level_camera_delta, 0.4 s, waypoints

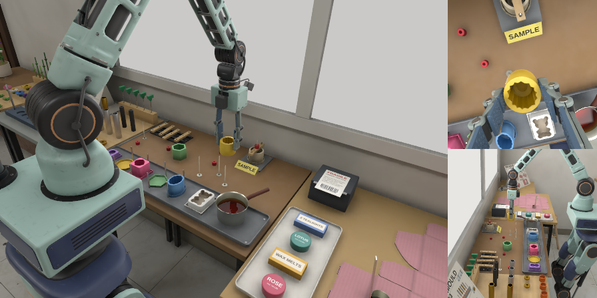R 27 482 853, 1 100 -1, 83 -1 -56, 52. Base. Camera 634, 1 52 86, 100 -3 0

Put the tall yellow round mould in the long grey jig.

R353500523500500501497 B500500500
